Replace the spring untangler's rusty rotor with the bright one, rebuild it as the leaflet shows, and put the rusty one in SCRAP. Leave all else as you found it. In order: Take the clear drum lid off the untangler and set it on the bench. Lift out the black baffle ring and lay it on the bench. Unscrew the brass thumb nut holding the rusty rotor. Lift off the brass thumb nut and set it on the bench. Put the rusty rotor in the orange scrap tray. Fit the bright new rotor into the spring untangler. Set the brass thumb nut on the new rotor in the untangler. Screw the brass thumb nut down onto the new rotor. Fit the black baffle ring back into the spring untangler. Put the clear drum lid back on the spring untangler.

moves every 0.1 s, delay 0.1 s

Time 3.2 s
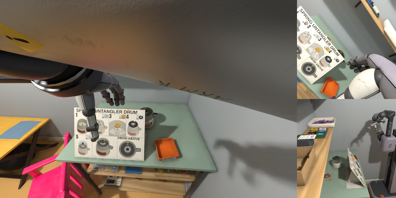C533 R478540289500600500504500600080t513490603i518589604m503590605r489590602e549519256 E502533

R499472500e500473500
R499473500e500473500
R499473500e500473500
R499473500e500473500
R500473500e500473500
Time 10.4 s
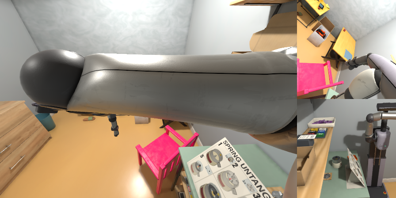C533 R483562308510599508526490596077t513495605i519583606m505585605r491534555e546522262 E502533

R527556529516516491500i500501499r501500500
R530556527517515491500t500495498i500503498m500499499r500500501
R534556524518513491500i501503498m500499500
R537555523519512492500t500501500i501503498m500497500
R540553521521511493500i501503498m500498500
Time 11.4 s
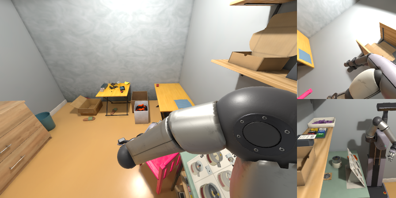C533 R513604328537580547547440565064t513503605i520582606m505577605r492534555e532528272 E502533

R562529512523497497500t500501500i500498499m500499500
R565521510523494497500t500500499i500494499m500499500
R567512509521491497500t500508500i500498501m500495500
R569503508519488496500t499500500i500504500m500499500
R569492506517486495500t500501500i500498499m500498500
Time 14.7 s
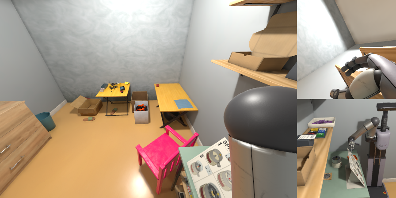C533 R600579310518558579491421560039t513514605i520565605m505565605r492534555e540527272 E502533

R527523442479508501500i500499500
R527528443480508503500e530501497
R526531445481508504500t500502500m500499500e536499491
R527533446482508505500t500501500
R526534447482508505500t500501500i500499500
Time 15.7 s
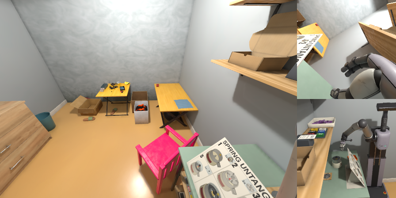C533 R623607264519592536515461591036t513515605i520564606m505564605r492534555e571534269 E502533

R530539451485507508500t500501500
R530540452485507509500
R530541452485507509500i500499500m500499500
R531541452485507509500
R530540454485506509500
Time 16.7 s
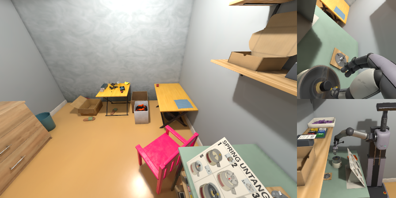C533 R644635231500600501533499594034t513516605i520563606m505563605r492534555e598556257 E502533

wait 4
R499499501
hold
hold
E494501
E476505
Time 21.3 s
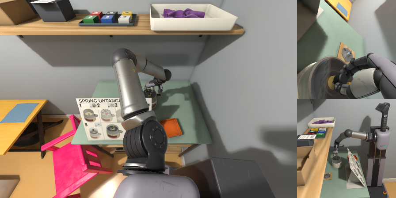C552 R503641373500600500407500537014t513527604i520554605m505554604r492534553e478554332 E414552

Rr500500498
Rr500500498
R499499499m500491496r500500498
hold
Rr500500498
R499495499
R499488499
R507481502500502500500r500501498
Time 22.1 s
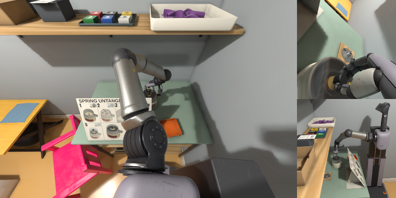C552 R503641373500600500407500537014t513526604i519554605m504553605r492534549e477553331 E414552

R521477508500505500500
R538480515500509500500
R553487521500511500500
R562494525500511500500r500501500
R566497527500511500500
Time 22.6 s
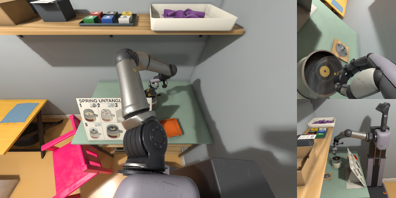C552 R515633379500600500411500546014t513526604i519554605m504553605r492535547e485557335 E414552

R567501526501511500500
R566506526501512499500
R555521521501513499500
R539540514501513499500
R522557508501513500500
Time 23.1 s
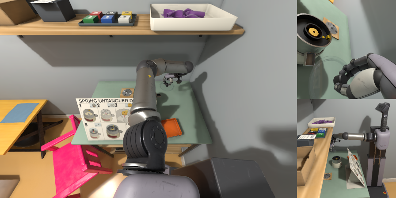C552 R539635388500600499419501558014t513526604i519554605m504553605r492536547e501571339 E414552

R509567503501512500500
R502566501501511500500
R500559499501509499500
R499546499501507499500
R499531499
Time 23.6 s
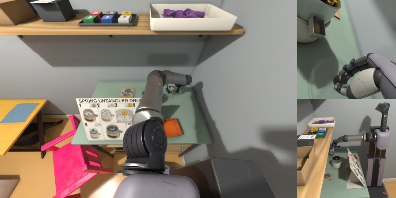C552 R545663391500600500430500571014t513526604i519554605m504553605r492536547e512584337 E414552

R498519499
R499512499500501500500
R499508499t500510497i500495498m500496498
Rt500499500i500499500m500499500
Rt500498500i500502500m500501500
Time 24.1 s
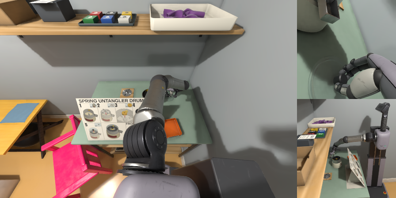C552 R545670391500600500432500573015t512526604i520554605m504553605r492536547e514587337 E414552

Rt500498500i499503500m500503500
Rt500497500i500504500m500504500
Rt500494500i500506500m500507500r500499502
Rr500499504
Rr500498505
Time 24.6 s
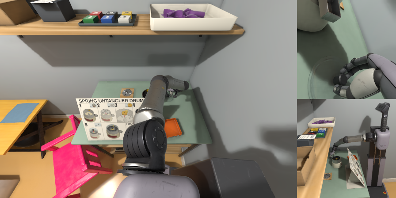C552 R545671391500600500432500574026t512520604i520560605m505559605r492535548e514587337 E414552

Rt500498500m501502500r500499505
Rr500499504
Rr500500503
hold
hold
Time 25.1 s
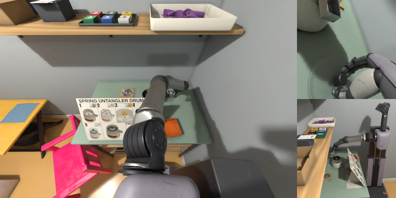C552 R545671391500600500432500574032t512518604i520562605m505562605r492534555e514587337 E414552

R499491499
R499482499500499500500t500498500i500501500m500501500
R499470499500492500500
R499461499500485500500t500497500i500503500m500502500
R499454499500479500500m500502500
R499451499500477500500t501497500i500503500m500503500
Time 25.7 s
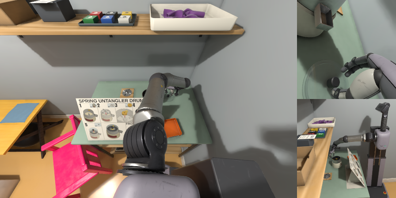C552 R545661391500600500425500566035t512515604i520564605m506564605r492534555e512583338 E414552

R498450498500475500500
R496452497500475500500t500497500i500503500m500503500
R491456496500475500500
R486462494500475500500t500497500i500503500m500503500
R479469491500475500500
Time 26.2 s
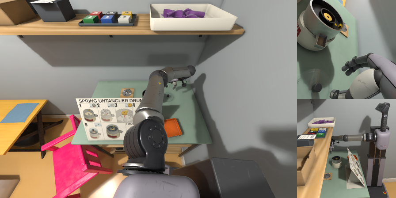C552 R544642390500600500407500537043t513512604i520567605m506567605r492534555e512580338 E414552

R473476488499474500500t500496500i500503500m500503500
R466484485499474500500
R460490482499475500500t500497500i500503500m500503500e470475501
R455495481500475500500t500498500e467470500
R453497480500475500500t500497500i500503500m500503500
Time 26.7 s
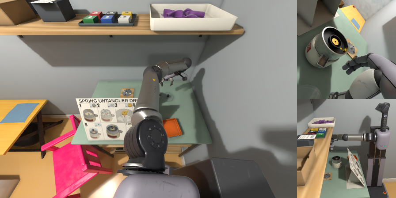C552 R531634385501600500400501502051t512508604i520571605m506571605r492534555e501572339 E414552

R453498479500474500500
R452499479499474500500t500497500i500503500m500503500
R452499479499474500500
R453500479499476500500t500497500i500502500m500502500
R460499482499479500500t500498500
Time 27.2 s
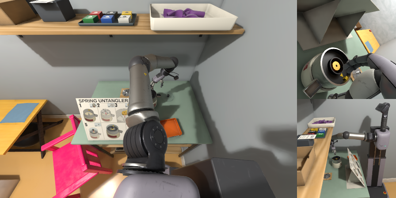C552 R513634377500600501406501466058t512504604i520575605m506575605r492534555e487561336 E414552

R469499486499484500500
R481499491500490500500
R491500495500495500500
hold
hold
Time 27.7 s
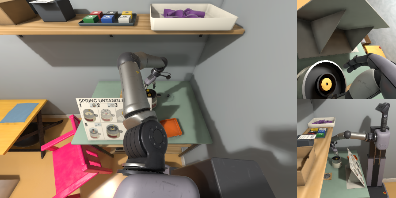C552 R503634373501600500414501450060t512503604i520576605m506576605r492534555e482558334 E414552

hold
R499504499
R499510498
R500517498500500501500
R500521498
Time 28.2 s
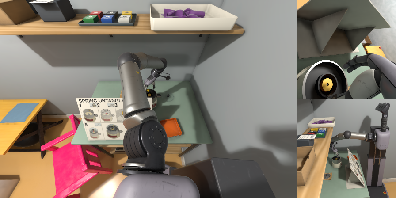C552 R503637373500600500414500449060t512503604i520576605m506576605r492534555e482560335 E414552

R500522499
R500520499t500502500e510509505
R499518499t500507500i500497500m500497500e510507504
R499516499t500502500i500499500m500499500
R499511499
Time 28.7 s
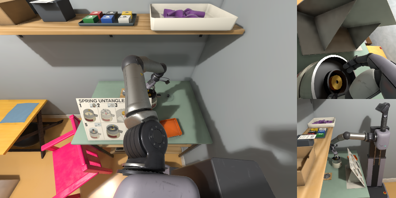C552 R503645373499600500414500449055t512507604i520574605m506574605r492534555e485563336 E414552

Rt500498500
hold
Rt500505500i500496500m500496500
Rt500511500i500489500m500488500
Rt500502500i500499500m500497500
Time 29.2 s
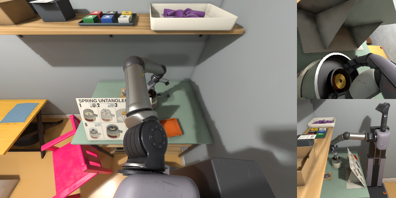C552 R503647373500600500414500449048t512509604i520570606m506570605r492534555e486563337 E414552

Rt501506500i500499500m500498500r500500499
Rt501515499i500496500m500496499r500500498
Rt502523496i499490499m499491498r500500497
Rt501521496m499490498
Rt501522495i499489498m500488497r500500498
Rr500500498
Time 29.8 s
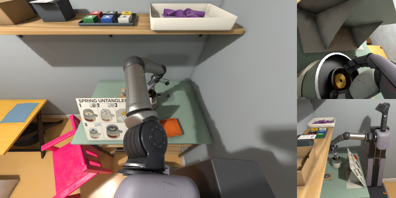C552 R503647373500600500414500449045t513512604i520569605m505569605r492534552e486563337 E414552

Rt501522496r500500498
Rr500500498
hold
Ri499490499r500500498
R500496499
R500491499
R499484499r500501499
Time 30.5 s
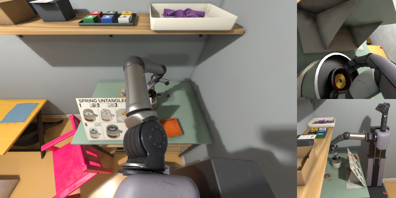C552 R503646373500600500414500449045t513511604i520569605m506569605r492534549e486563337 E414552

R499477499
R506473496500503500500
R519474492500510500500
R534479487500516500500r500501499
R550487482500521500500
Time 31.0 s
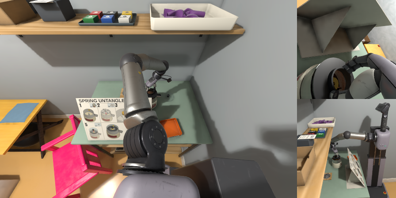C552 R508637371500600500410500457045t512511604i520569605m506569605r492535548e484560335 E414552

R560494479500523500500
R565498478500524500500
R564501478500524500500
R561504478500524500500
R555509480500524499500
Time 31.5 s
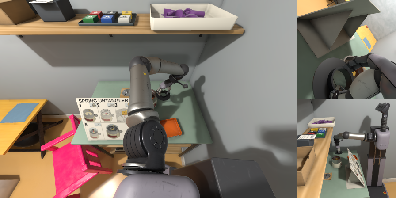C552 R533636363499600500401499489045t512511604i520569605m506569605r492536547e495566338 E414552

R549515482500524499500
R542526484500524499500
R534538487500524500500
R524550490500524500500
R513559494500524500500
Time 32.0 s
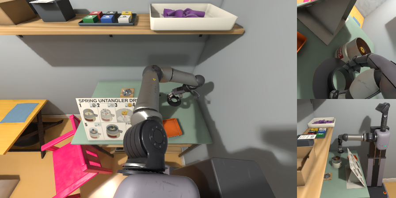C552 R550648357499600500403499523045t512511604i520569605m506569605r492536547e507577339 E414552

R505561497500522499500
R500556498500520499500
R499544498500515499500
R498529499
R499518499
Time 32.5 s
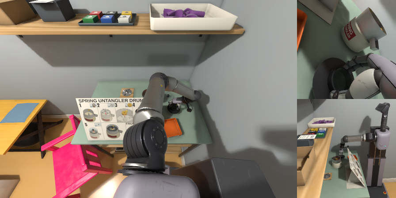C552 R551669356499600500412500547045t512511604i520569605m506569605r492536547e513585337 E414552

R498512499
R499508499t501512499i500495500m500494500
Rt500499500i500499500m500499500
R499501499t500499500i500501500m500501500
Rt500498500i500503500m500503500
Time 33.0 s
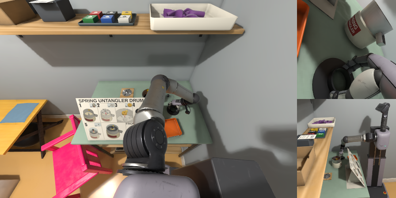C552 R551673357500600500412500548048t512509605i520569605m506570605r492536547e514587337 E414552

Rt500497500i500504500m500504500
Rt500492500i500507500m500507500r500499502
Rt500493500i500504500m500505500r500499504
Rt500496500m500502500r500498505
Rr500499505
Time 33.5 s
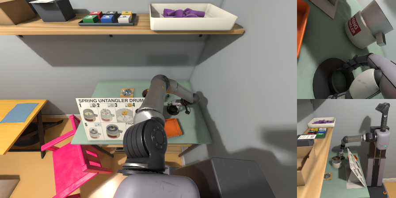C552 R551673356500600500412500548062t512502605i520576605m506577605r492534551e514587337 E414552

Rt500501500r500499504
Rr500500503
hold
hold
R499491499
R499481499i500499500
